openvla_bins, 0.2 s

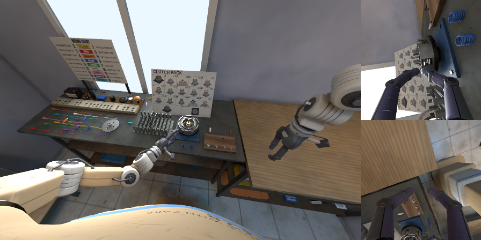R 367 126 483, 0 65 76, -51 65 -56, 27, tips 0 -22 146, 0 22 146. L -18 71 668, 61 -51 60, -13 69 72, 4, tips 0 10 145, 0 -10 146. Base. Head 8 49. Camera 1441, 0 -65 -76

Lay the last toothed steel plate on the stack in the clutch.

128 128 128 128 128 128 56 128 128 128 128 128 128 110 121 121 124 94 176 14 128 129 128 128 128 128 128 128 128 128 128
